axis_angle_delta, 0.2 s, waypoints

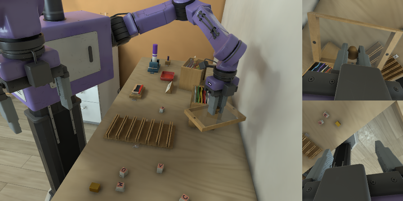R 361 -225 340, 0 0 -100, 0 -100 0, 94. L 537 255 185, 1 0 -100, -47 -88 0, 23. Base. Camera 739 -358 593, -52 66 -53, 77 64 4

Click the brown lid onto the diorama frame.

right position: 0.0 0.0 0.0; rotation: -0.63 -0.77 -0.02 0.1
left position: -2.6 3.8 0.0; rotation: 0.00 0.00 1.00 15.0; gripper: 1.3
base: 0.0 0.0 0.0
